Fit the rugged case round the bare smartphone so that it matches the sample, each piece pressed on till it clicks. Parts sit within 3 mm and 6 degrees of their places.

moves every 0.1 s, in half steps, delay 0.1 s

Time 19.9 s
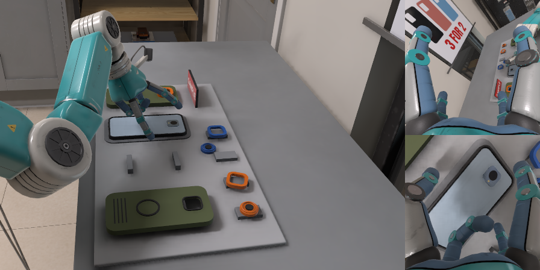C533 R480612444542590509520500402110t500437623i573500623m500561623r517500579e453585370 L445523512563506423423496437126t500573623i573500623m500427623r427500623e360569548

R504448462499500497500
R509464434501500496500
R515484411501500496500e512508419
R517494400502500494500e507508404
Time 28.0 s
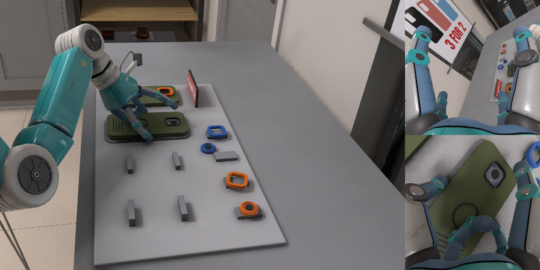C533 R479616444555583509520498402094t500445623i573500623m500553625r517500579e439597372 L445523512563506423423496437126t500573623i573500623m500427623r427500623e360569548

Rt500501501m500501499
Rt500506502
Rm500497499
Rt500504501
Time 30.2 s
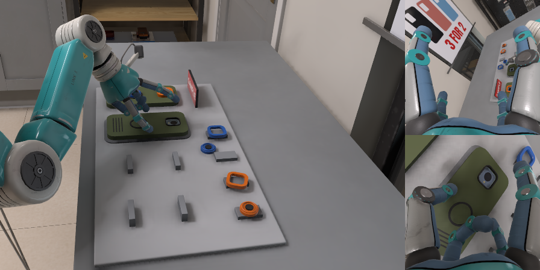C533 R479612444555583510520499402067t500463623i573500623m500544623r517500579e440596373 L445523512563506423423496437126t500573623i573500623m500427623r427500623e360569548

Rm500493501
Rm500493500
Rm500494500
hold
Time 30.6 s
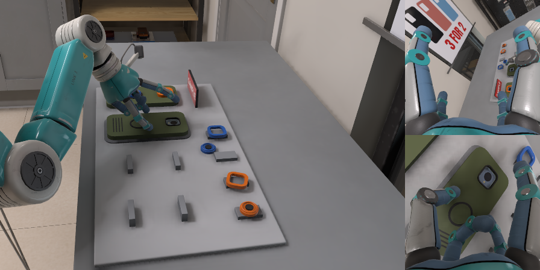C533 R479612444555583510520499402053t500468623i573500623m500535623r517500579e440596373 L445523512563506423423496437126t500573623i573500623m500427623r427500623e360569548

hold
R497504501
R497510501
R498512499
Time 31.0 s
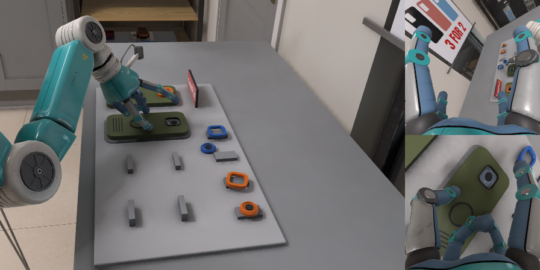C533 R479612444555583510520499402050t500468623i573500623m500532623r517500579e440596373 L445523512563506423423496437126t500573623i573500623m500427623r427500623e360569548

R500512500
R498518499502500501500
R498524499m500498500
R499528497t500499500m500497500
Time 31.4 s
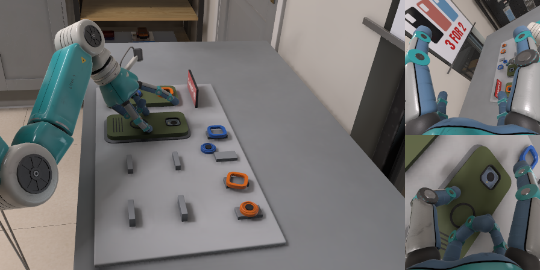C533 R479613445556582511520500402050t500469623i573500623m500533623r517500579e439597373 L445523511563506423423496437126t500573623i573500623m500427623r427500623e360569548

R499532497m500496500
R499532497m500495501
R498530499t500498501m500494502
R498516499
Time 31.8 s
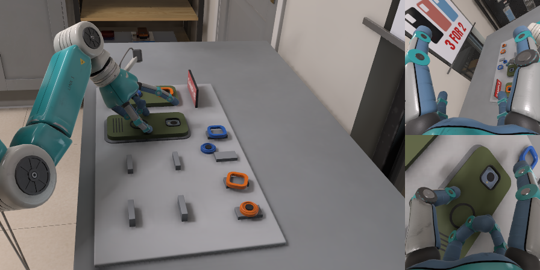C533 R479614444557582511520500402051t500469622i573500623m500533622r517500579e439597372 L444523511563506423423496437126t500573623i573500623m500427623r427500623e360570548

R498500499
R498488499t500501500m500500501e507494500
R500478500502498501500m500501499
R500478500
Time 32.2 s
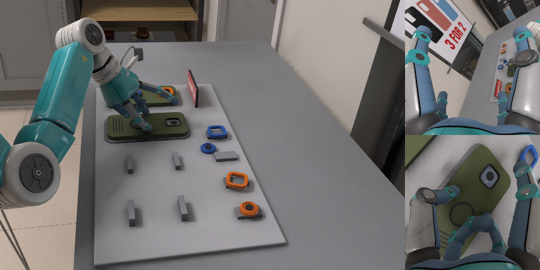C533 R479612444555583510520499402049t500468623i573500623m500530624r517500579e440597373 L445523512563506423423496437126t500573623i573500623m500427623r427500623e360570548

hold
hold
hold
R510490490500504500500
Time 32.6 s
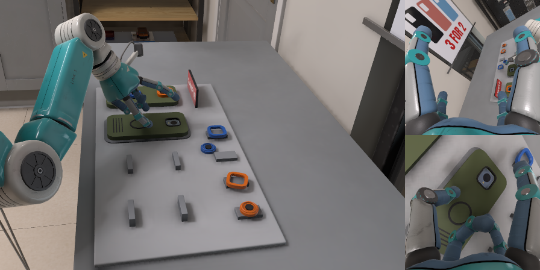C533 R479611444555583511520500402050t500469623i573500623m500532623r517500579e441596373 L445523512563506423423496437126t500573623i573500623m500427623r427500623e360569548

R523482477500506500500
R543484459501510498500
R559490441499514497500e520496463
R572492430499518497500e525494456
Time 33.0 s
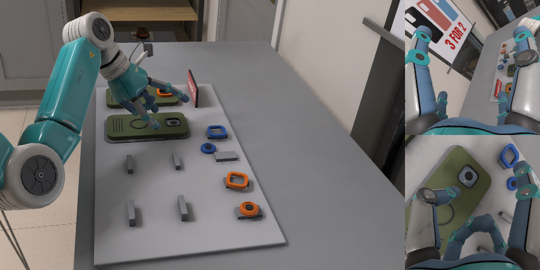C533 R486608438556583508515500401050t500469623i573500623m500532623r517500579e442595371 L445523512563506423423496437126t500573623i573500623m500427623r427500623e360569548

R578492425501520496500e523492455
R580494421501520496500e522492457
R583494421499520494500e521490459
R582492422501520496500e520486463
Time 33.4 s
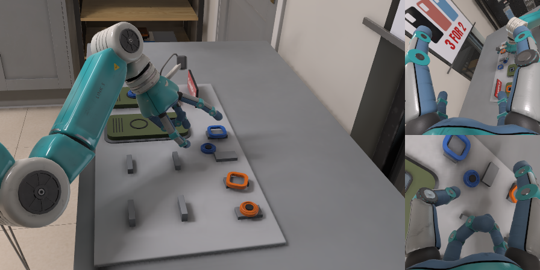C533 R501607424558581501502500400050t500469623i573500623m500532623r517500579e447594361 L445523512563506423423496437126t500573623i573500623m500427623r427500623e360569548

R578492425499520497500e521484466
R570494432499518497500e519484472
R558494443499516497500e515486478
R543492459499512497500e510490485
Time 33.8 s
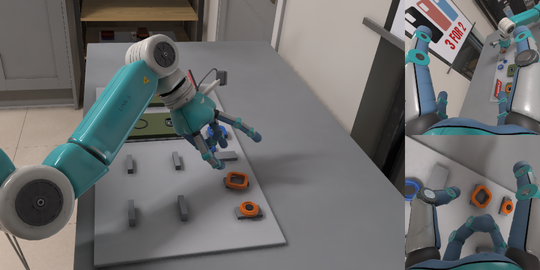C533 R519607406559580491486499401050t500469623i573500623m500532623r517500579e452591354 L445523512563507423423496437126t500573623i573500623m500427623r427500623e360569548

R527494475499506497500e507494490
R513496487
hold
hold
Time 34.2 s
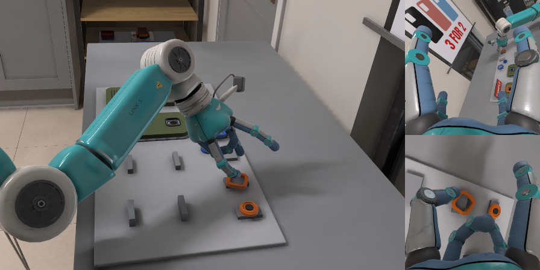C533 R525606401560579488482499402050t500469623i573500623m500532623r517500579e453589352 L445523512563506423423496437126t500573623i573500623m500427623r427500623e360569548

hold
R498498499500502500500
R497502498
R496518499501500498500
R493538500
R494540501501500498500
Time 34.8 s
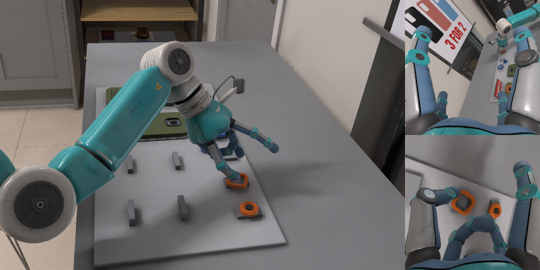C533 R524608401560579488481500402050t500469623i573500623m500532623r517500579e453590351 L445523512563506423423496437126t500573623i573500623m500427623r427500623e360569548

R497530501501500498500
R497514501
hold
R498498499
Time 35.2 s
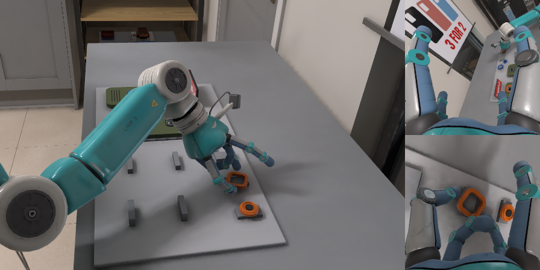C533 R524615401561578489481500402050t500469623i573500623m500532623r517500579e450592351 L445523512563507423423496437126t500573623i573500623m500427623r427500623e360569548

hold
Rt500508500m500496501
hold
Rm500496501
Rm500495500
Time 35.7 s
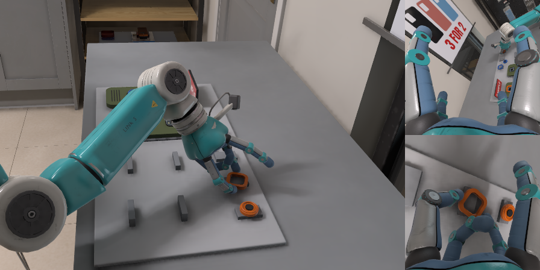C533 R524615401561578489481500402040t500475623i573500623m500529624r517500579e450592351 L445523512563507423423496437126t500573623i573500623m500427623r427500623e360569548

Rm500494500
Rm500494499
Rt500501500m500494499
Rt500502500m500493499
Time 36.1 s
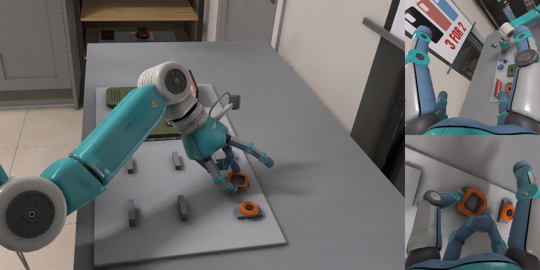C533 R524615401561578489481500402036t500476623i573500623m500525624r517500579e450592351 L445523512563506423423496437126t500573623i573500623m500427623r427500623e360569548

Rt500503500
Rt500505499m500492498
Rt500506498m500491497
Rt500507497
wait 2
R498488499
R497478501
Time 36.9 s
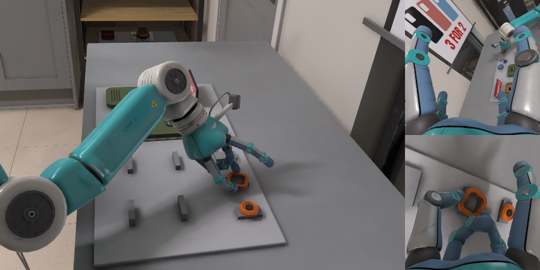C533 R524615401561578489481500402034t500476623i573500623m500524624r517500579e450592351 L445523512563506423423496437126t500573623i573500623m500427623r427500623e360569548

R497464505
R489458512500496500500e512488503
R472470534500490500500e507494512
R455486559500486500500e496504524
